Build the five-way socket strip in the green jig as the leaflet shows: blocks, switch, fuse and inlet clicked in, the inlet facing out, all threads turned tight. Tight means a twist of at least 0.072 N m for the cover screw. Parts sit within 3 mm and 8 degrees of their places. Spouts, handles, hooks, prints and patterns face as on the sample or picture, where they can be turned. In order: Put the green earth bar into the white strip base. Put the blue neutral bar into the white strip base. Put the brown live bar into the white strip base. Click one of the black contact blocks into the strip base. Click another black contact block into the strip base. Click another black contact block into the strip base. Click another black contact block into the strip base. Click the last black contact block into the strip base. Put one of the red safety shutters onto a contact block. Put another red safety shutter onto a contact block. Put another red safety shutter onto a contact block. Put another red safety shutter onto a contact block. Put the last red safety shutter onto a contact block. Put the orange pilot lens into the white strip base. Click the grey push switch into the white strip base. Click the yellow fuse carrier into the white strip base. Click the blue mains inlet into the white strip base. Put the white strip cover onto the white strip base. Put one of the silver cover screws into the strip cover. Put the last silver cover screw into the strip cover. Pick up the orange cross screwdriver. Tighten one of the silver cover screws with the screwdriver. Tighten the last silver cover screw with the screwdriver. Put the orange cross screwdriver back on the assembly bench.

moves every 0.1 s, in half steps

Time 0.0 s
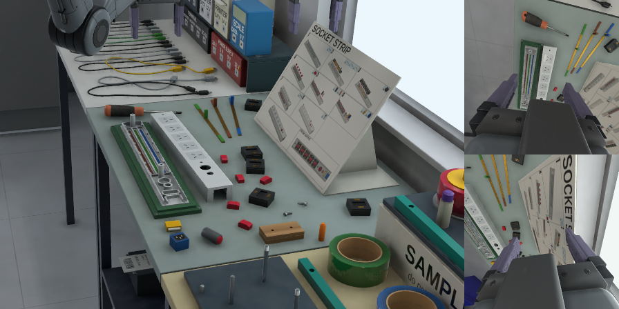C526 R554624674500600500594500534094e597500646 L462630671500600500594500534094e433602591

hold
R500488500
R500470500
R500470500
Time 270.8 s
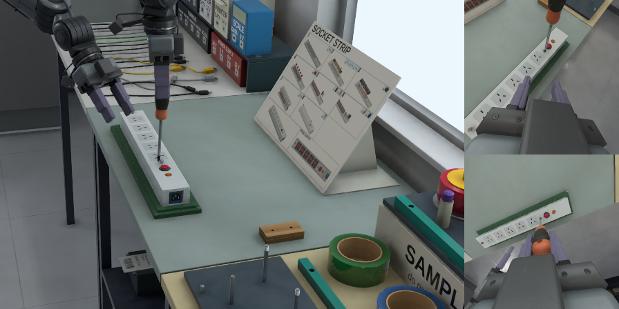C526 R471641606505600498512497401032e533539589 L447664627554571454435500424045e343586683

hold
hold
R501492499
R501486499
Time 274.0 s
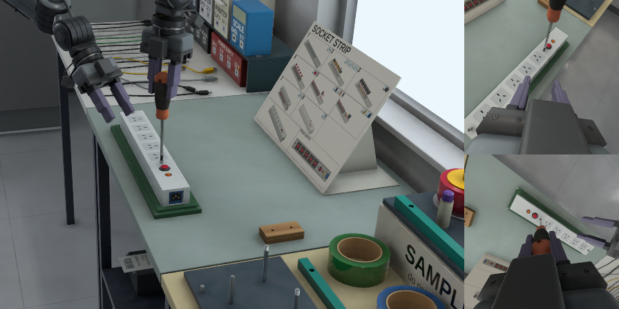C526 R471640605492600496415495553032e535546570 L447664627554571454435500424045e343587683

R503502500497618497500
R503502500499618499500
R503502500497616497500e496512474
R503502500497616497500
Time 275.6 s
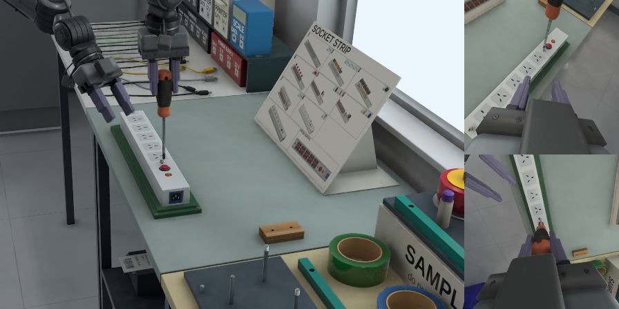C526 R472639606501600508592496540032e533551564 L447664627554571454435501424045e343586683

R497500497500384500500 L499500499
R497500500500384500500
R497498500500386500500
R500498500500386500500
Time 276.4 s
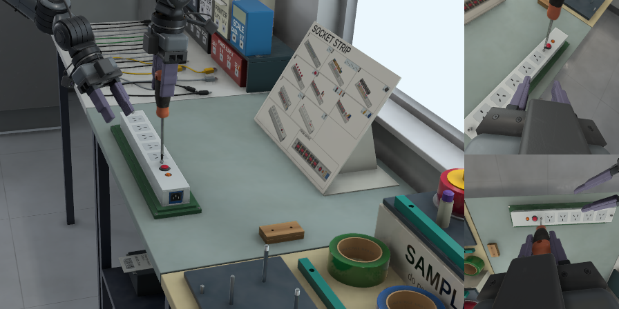C526 R471639605493600499443497582032e536543569 L447664627554571454435500424045e343586683

R501500499500384500500
R501500499500384500500
R503498500500384500500e496482549
R503498500500384500500
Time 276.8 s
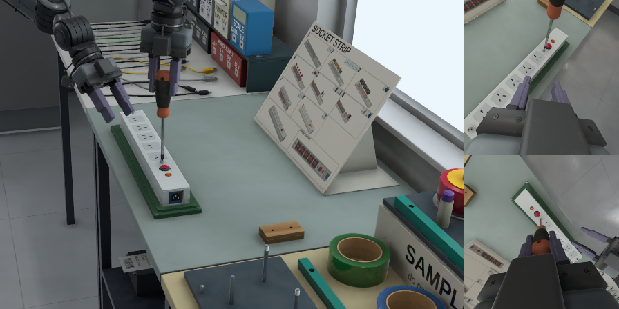C526 R472639605496600494400497508032e535540579 L447664627554571454435500424045e343586683

R503500500500384500500
R501500499500384500500
R500500500500384500500e492482545
R501500501500384500500
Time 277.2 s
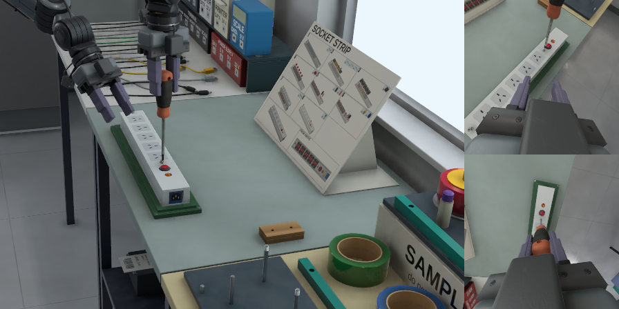C526 R472639605503600493432497427032e533537588 L447664627554571454435500424045e343586683

R501500501500384500500
R500498500500386500500e495502510
R501500501500390500500
R500506500500428500500
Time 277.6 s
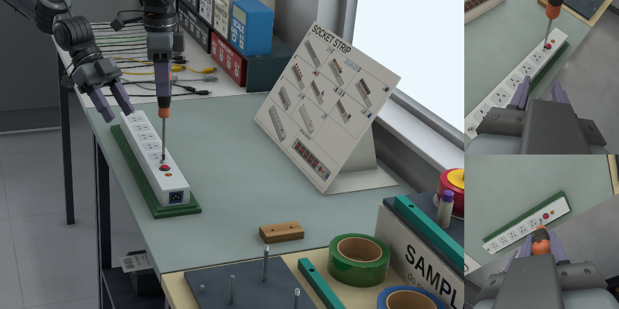C526 R472640605507600497507497400032e532536593 L447664627554571454435500424045e343586683

R500510500500474500500
R500508500
hold
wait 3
R499500501
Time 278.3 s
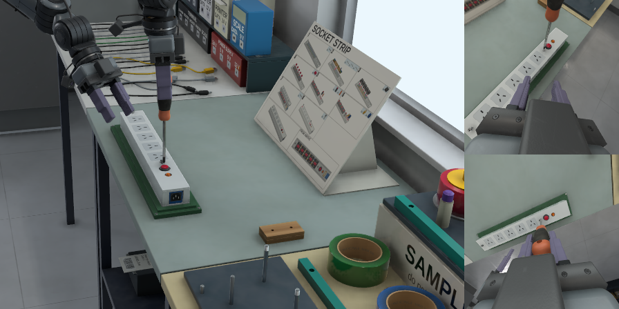C526 R472641605507600498511497401032e532536593 L447664627554571454435500424045e343586683

hold
hold
R499492501
R499484501
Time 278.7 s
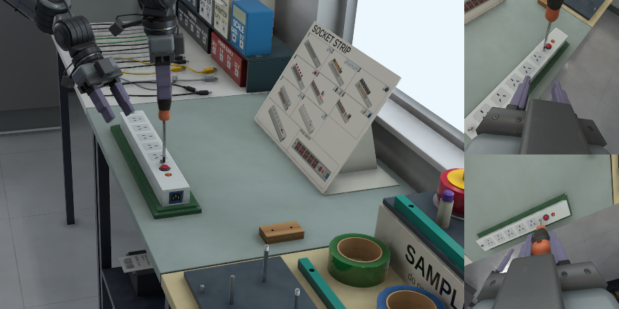C526 R472640605508600498511497401032e531536593 L447664627554571454435500424045e343586683

R500484500501498501500
R501488499
hold
hold
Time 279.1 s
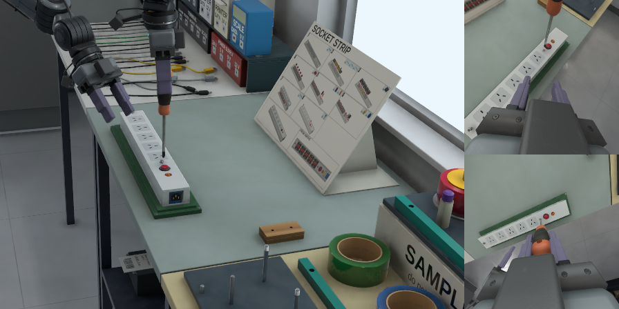C526 R472638605507600498512497401032e532534593 L447664627554571454435500424045e343586683

hold
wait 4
R496502501
R493506504
R496508504501500501500
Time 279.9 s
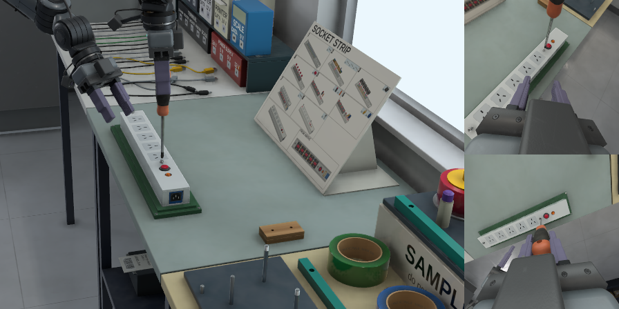C526 R472638605507600498512497401032e532535594 L447664627554571454435500424045e343586683

R500510500
R501510499
R500510500
hold
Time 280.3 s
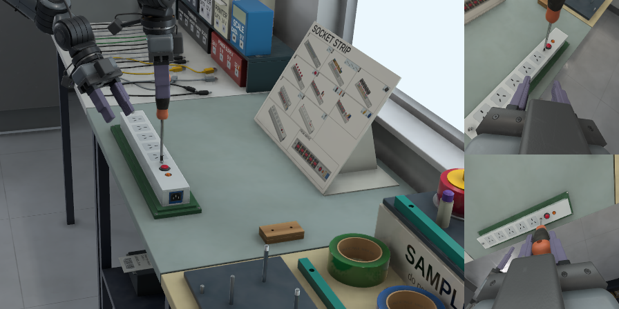C526 R471641606506600499512498401032e532536593 L447664627554571454435500424045e343586683

hold
R500504500500550500500
R499504499500600500500
R499504499500616500500
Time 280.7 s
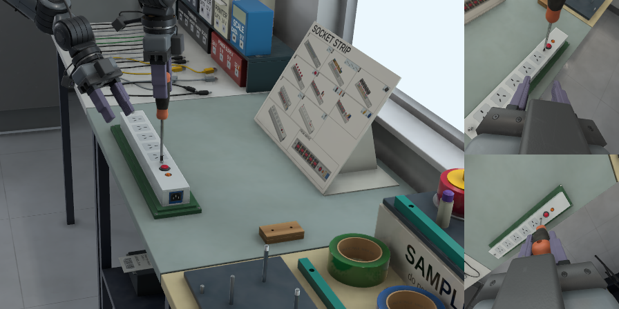C526 R471641605506600496476498403032e532538591 L447664627554571454435500424045e343586683

R499504499500616500500
R499504499500616500500
R499504499500618500500
R499504499500618500500
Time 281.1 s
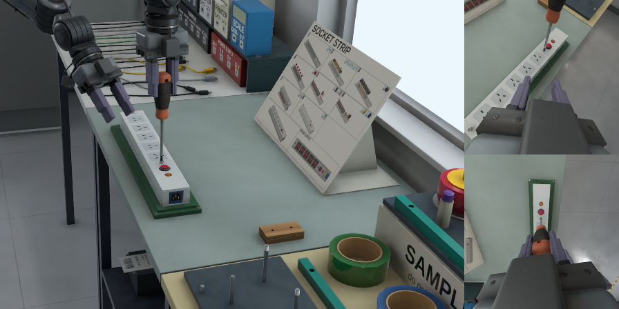C526 R471641605501600493410498457032e533543583 L447664627554571454435500424045e343586683

R499504499500618500500
R499504499500618500500e504514459
R497504500500618500500
R497504500500618500500
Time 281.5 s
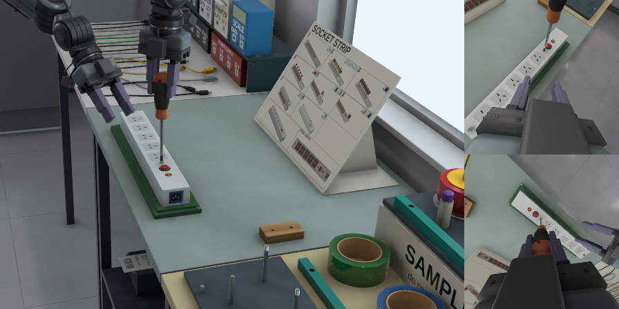C526 R471641605495600496410498543032e534546574 L447664627554571454435500424045e343586683

R499504501500618500500
R499504501500618500500
R499504501500618500500e496512471
R500504500500618500500
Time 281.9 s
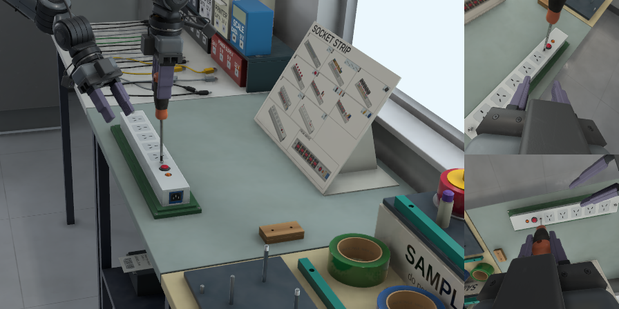C526 R470641606494600501477498597032e534549566 L447664627554571454435500424045e343586683

R501504501500616500500
R501504501500618500500
R501504501500618500500
R501504501500618500500e490520495
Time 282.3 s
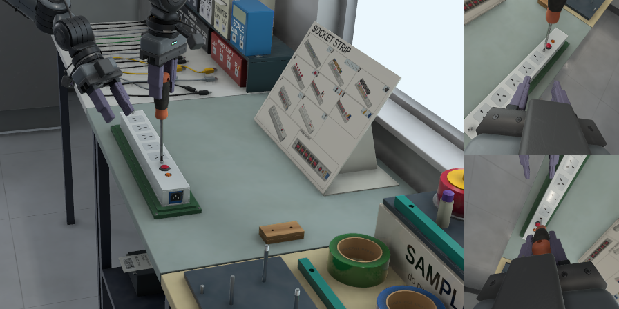C526 R471641606497600506561497579032e532553561 L447664627554571454435500424045e343586683

R501504501500618500500
R501504499500618500500
R501504499500608500500e490518506
R501498499500568500500
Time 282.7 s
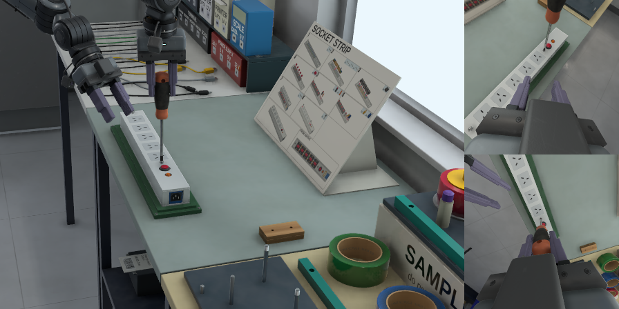C526 R471641606502600506600497505032e530557562 L447664627554571454435500424045e343586684

R500492500499516501500e509482519
R500492500499456501500e524452533
R500496500500408500500e523450523
R500498500500388500500
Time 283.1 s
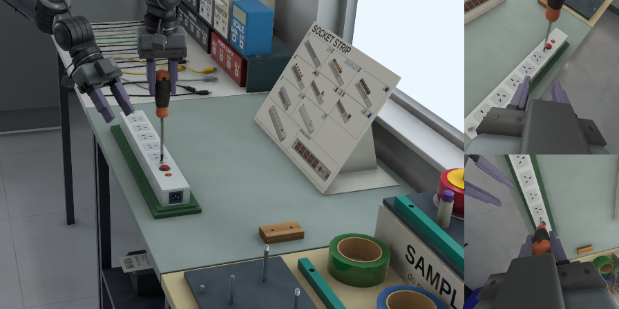C526 R471640606501600506595497531032e533550567 L447664627554571454435501424045e343586683

R497498497499384501500
R499500499500384500500
R500500500500384500500
R499500499500384500500
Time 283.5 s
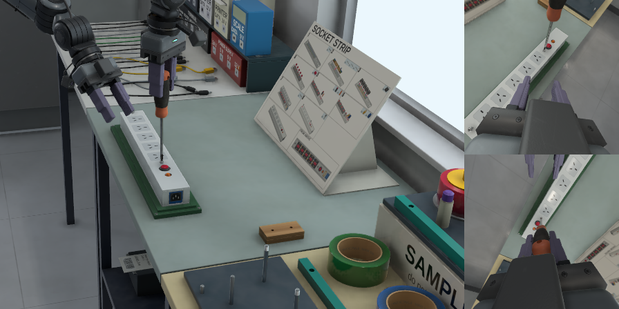C526 R471640606496600504536498593032e535547568 L447664627554571454435500424045e343586683

R500498500501384501500
R500500497500384500500
R500500497500384500500e502482536
R500500500500384500500
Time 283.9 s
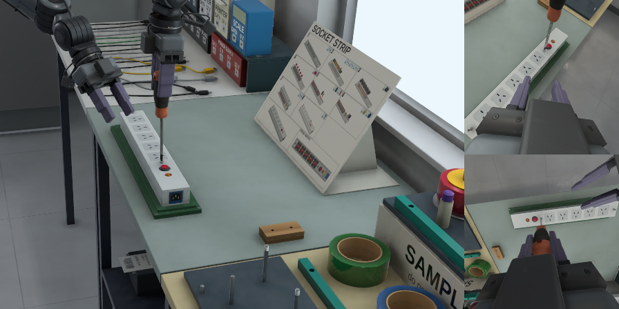C526 R470640605494600499451498587032e535543573 L447664627554571454435500424045e343586683

R503498500500384500500
R501498499500384500500
R501500499500384500500e495482545
R501500499500384500500
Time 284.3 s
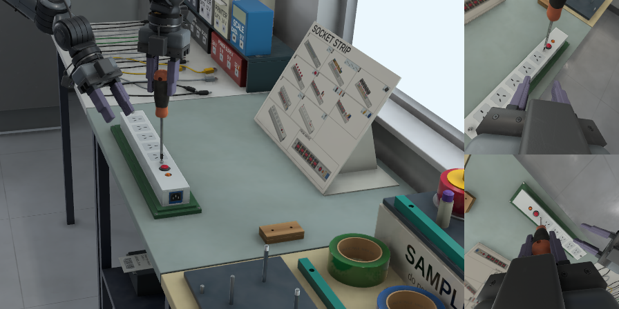C526 R471639605497600495401498516032e535539582 L447664627554571454435500424045e343586683

R503500500500384500500
R501500501499386501500
R501500501499384501500e489480542
R501500501500384500500e492496524
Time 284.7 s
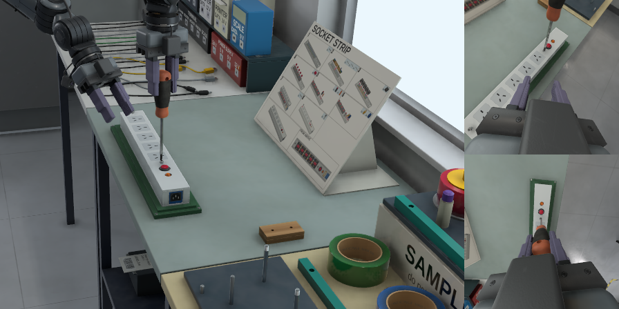C526 R471640605502600494425497434032e533536591 L447664627554571454435500424045e343586683

R500500500500384500500
R500500500500386500500e497498511
R501500501500392500500e500502500
R500506500500434500500e501514489
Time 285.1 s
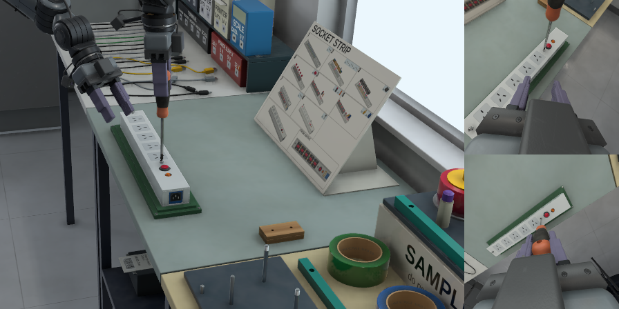C526 R471640606506600498502498400032e532536593 L447664627554571454435500424045e343586683

R500510500500478500500
R500508500500496500500e499514490
hold
hold
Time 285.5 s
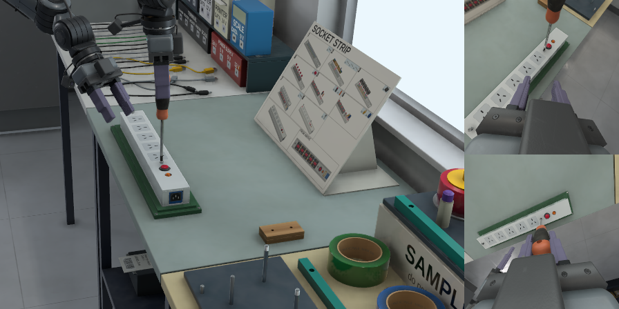C526 R471641606506600499512498401032e532539591 L447664627554571454435500424045e343586683

R500504500500550500500
R500504500500600500500
R499504499500616500500
R499504499500618500500
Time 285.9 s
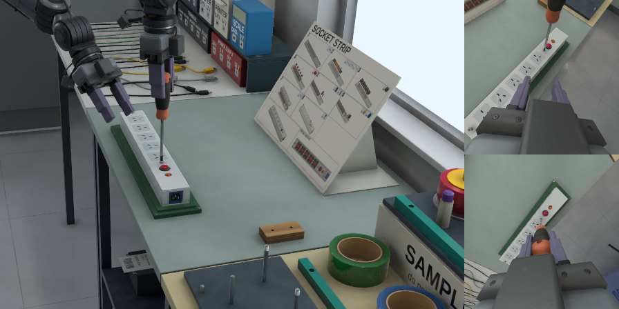C526 R471641606505600495456497410032e532541588 L447664627554571454435500424045e343586683

R499504499500618500500
R499504499500618500500e505514466
R499504499501618499500
R499504499501620499500
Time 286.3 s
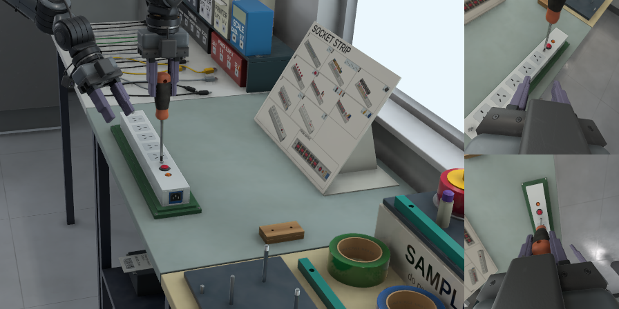C526 R471641605500600493406498467031e533545580 L447664627554571454435500424045e343586684

R497504500500620500500
R499504501500618500500
R499504501500618500500e498514462
R499504501500618500500
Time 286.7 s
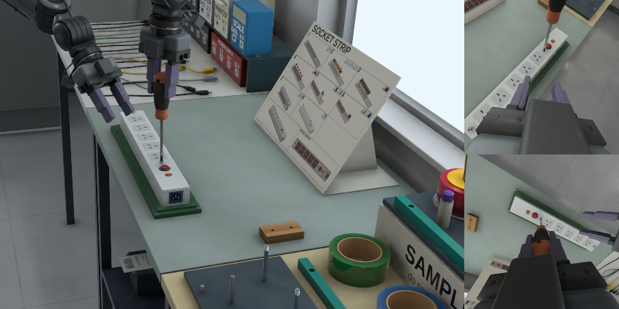C526 R471641605495600496415498553031e534548571 L447664627554571454435500424045e343586684

R499504501500620500500
R499504501500620500500
R499506501500618500500e495514473
R501506501500618500500
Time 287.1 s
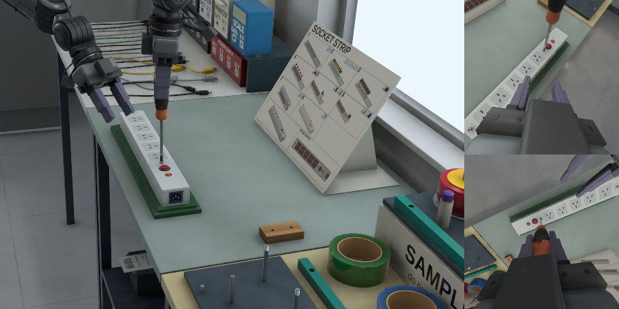C526 R470641606494600502498498600031e533551564 L447664627554571454435500424045e343586683

R501506501500618500500
R501506501500618500500
R501506501500618500500e489520494
R501506501500620500500
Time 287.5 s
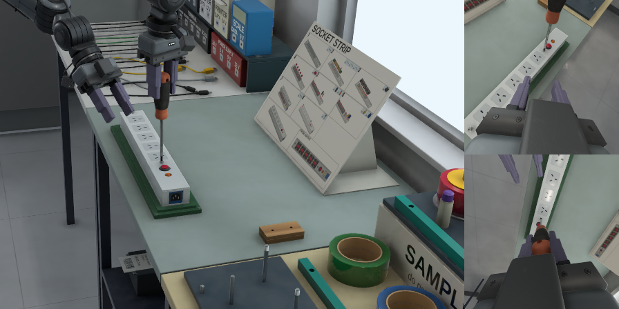C526 R471641606498600506576498564031e531555560 L447664627554571454435500424045e343586683

R503506500500620500500
R501504499500610500500
R501498499500568500500e496504514
R500492500500518500500e510482523
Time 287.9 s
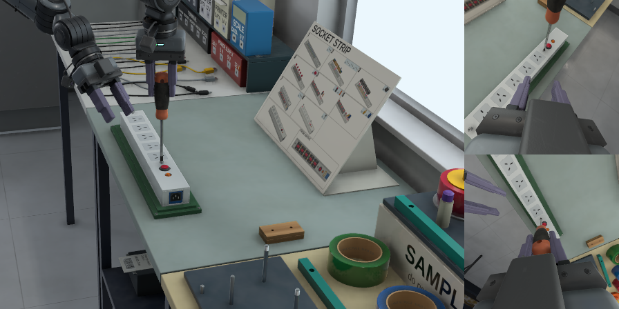C526 R471641606502600506600498500031e529558562 L447664627554571454435500424045e343586684

R500492500500456500500e522454531
R500496500500408500500e521452521
R500498500499388501500
R497500497499384501500e510478499
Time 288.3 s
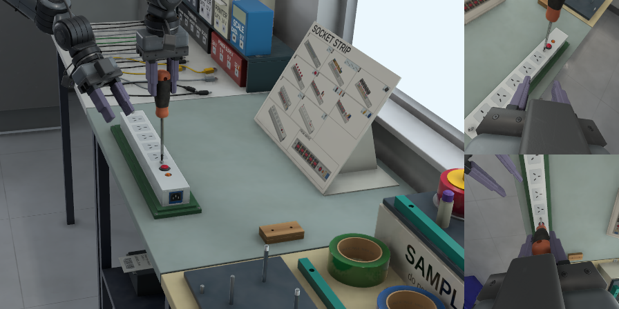C526 R471640606499600506586498551031e533550566 L447664627554571454435500424045e343586683

R497500500500384500500
R500500500500384500500
R500500500500384500500
R499500499500384500500
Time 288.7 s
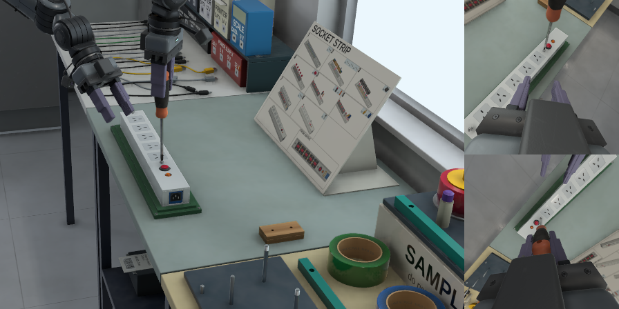C526 R471640606495600503515498599031e535547568 L447664627554571454435500424045e343586683

R499500499500384500500
R501498499500384500500
R501498499500384500500
R501500499499384501500e499484538
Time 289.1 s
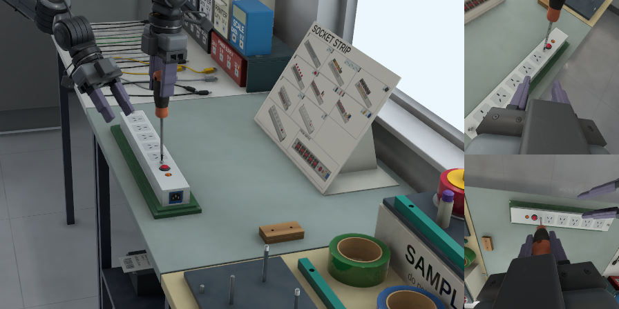C526 R471640605495600498432498574031e535544574 L447664627554571454435500424045e343586683

R501500499499384501500
R503500500500384500500e498482542
R501500499500384500500
R500500500500384500500
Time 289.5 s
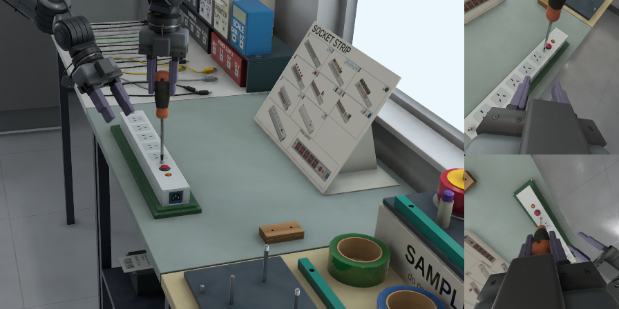C526 R471640605498600494400498505031e534540583 L447664627554571454435500424045e343586683

R500500500499386501500e493482541
R501498501499386501500
R501498501500384500500
R501500501501384501500e494496514
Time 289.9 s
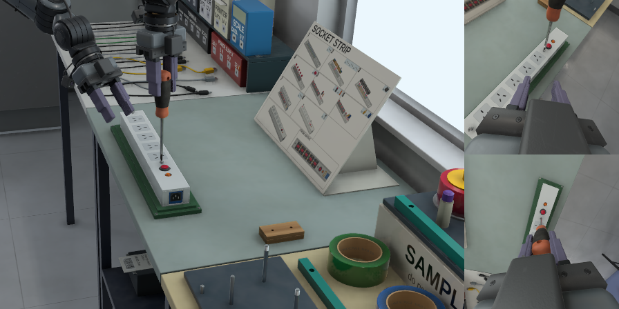C526 R471640606504600495442498419031e532536592 L447664627554571454435500424045e343586683

R501500501499384501500e499504501
R501500501500392500500
R500506500500434500500
R500512500500478500500e499516490
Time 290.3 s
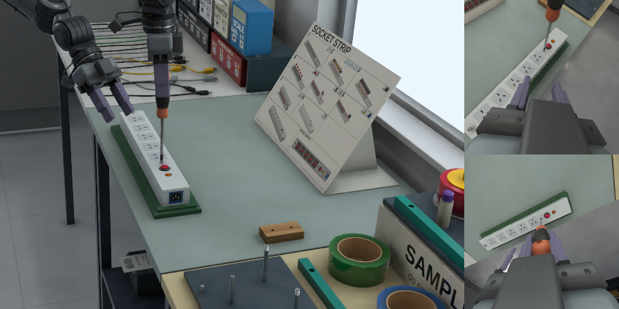C526 R471640606506600498510498401031e532536593 L447664627554571454435500424045e343586683

hold
R500506500
hold
hold
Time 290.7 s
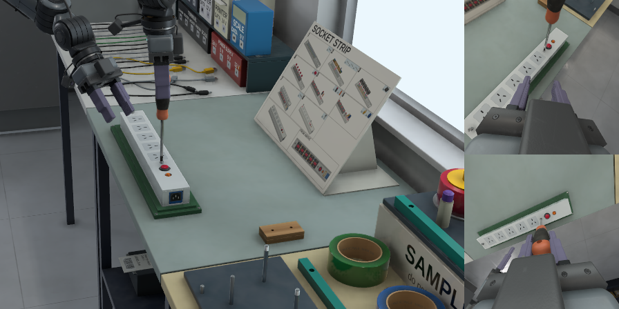C526 R471641606506600498512498401031e532538591 L447664627554571454435500424045e343586683

R500506500500550500500
R499506499500600500500
R499506499503616500500
R500506497503618500500
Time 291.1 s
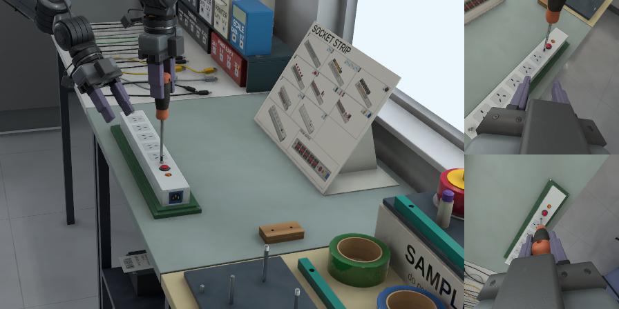C526 R471641605504600495446498416031e532541588 L447664627554571454435500424045e343586683

R500506500501620499500
R499506501501618499500
R500506500501618499500e503514465
R500506500501620499500
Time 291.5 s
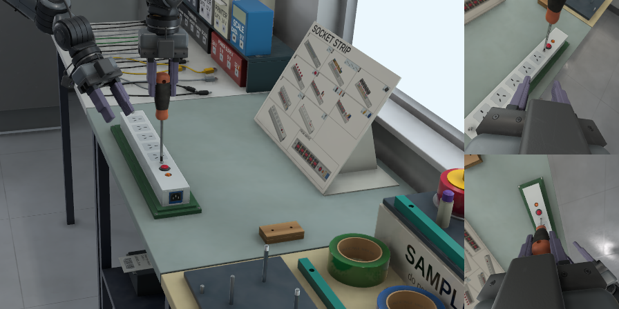C526 R471641605499600493401498489031e533545581 L447664627554571454435500424045e343586683

R500506500501618499500
R500506500501618499500
R500506500501620499500
R500506503499620499500e499516466
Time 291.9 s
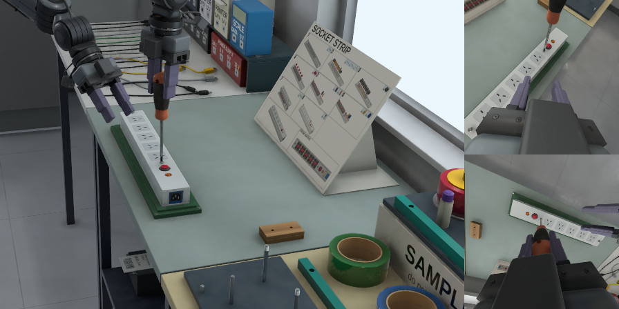C526 R471641605494600497429498570031e534548571 L447664627554571454435500424045e343586683

R500506503499618499500
R501506501500618497500
R500506500501620499500
R503506500500618500500e493514471
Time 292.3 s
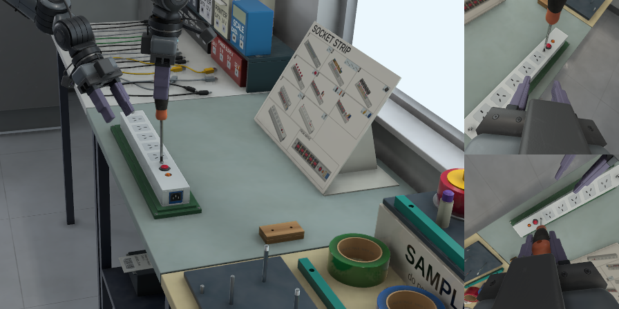C526 R470641606494600503510498599031e533552564 L447664627554571454435500424045e343586683

R501506501500618500500
R501506501499620499500
R501506501499620499500
R503506500500618500500e489518494
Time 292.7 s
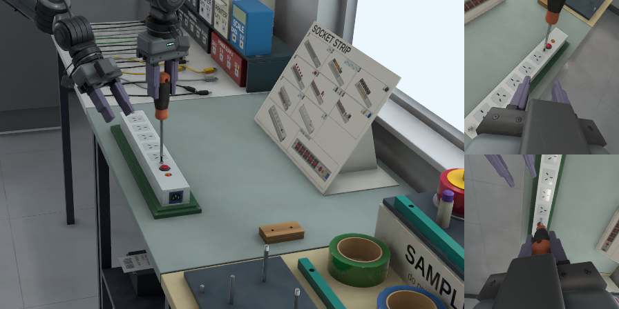C526 R471641606499600505583498555031e531556561 L447664627554571454435500424045e343586683

R503506497500618500500
R501504499500610500500
R501500499500570500500e498506513
R500494500500518500500e512484519
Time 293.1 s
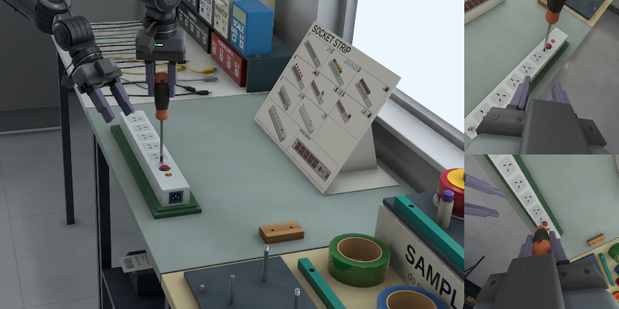C526 R471641606502600506600498496031e529558562 L447664627554571454435500424045e343586683

R500492500499456501500e524454530
R500496500499408501500e524450524
R500498500500388500500
R497500497500384500500
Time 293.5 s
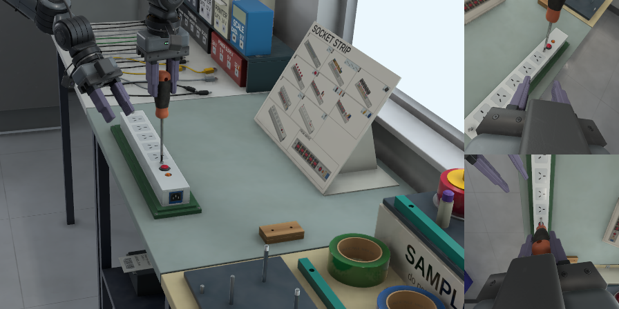C526 R471640606498600505580498560031e533550566 L447664627554571454435500424045e343586683

R499500499500384500500
R500500500500384500500
R500498500500384500500
R499500499500384500500 L500500500
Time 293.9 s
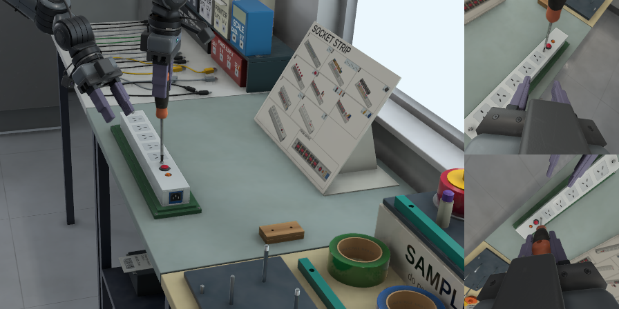C526 R471640606495600502504498600031e535547568 L447664627554571454435500424045e343586683

R501500499500384500500
R501500499499384501500
R501500499500384500500e501480540
R501500499500384500500
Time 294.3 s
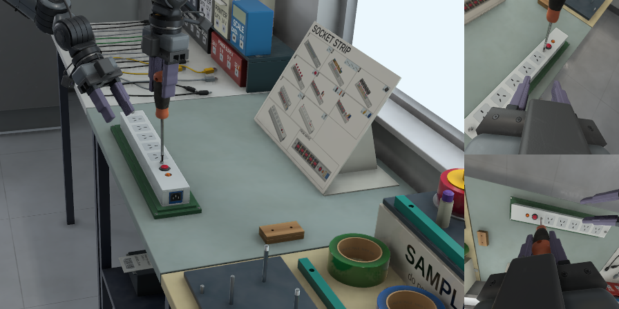C526 R471640605495600497425499566031e535543575 L447664627554571454435500424045e343586683

R501498499500384500500
R500498500500384500500
R500500500499384501500e496482544
R503500500499384501500
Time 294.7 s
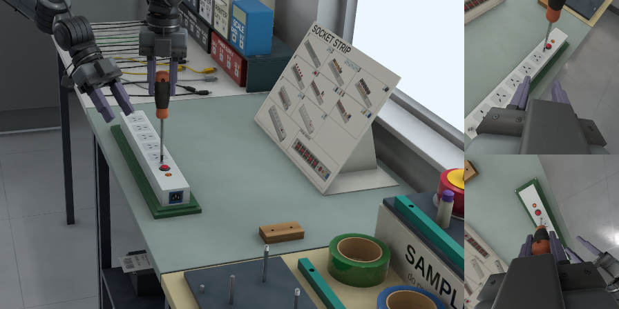C526 R471640605500600494401498483031e534540584 L447664627554571454435500424045e343586683

R503500500500384500500
R500500500500384500500
R500500500500384500500
R503498503500386500500e498498510
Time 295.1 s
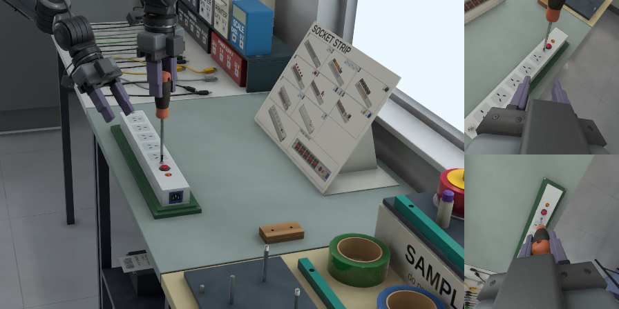C526 R471640606505600496451499413031e532537591 L447664627554571454435500424045e343586683

R501498501499386501500
R499502501499392501500e501502499
R500506503500432500500
R500512500
